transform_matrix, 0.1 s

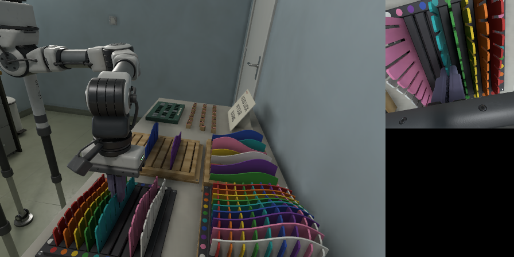R 721 -362 51, 1 0 -100, -100 2 -1, 3. Base. Camera 885 -706 397, -4 90 -43, 99 9 10
matrix: -0.016 -1.000 0.007 0.721 -1.000 0.016 0.003 -0.362 -0.003 -0.006 -1.000 0.051; gripper: 0.003
base: 0.000 0.000 0.000

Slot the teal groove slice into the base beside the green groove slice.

matrix: -0.016 -1.000 0.006 0.721 -1.000 0.016 0.003 -0.362 -0.003 -0.006 -1.000 0.050; gripper: 0.012
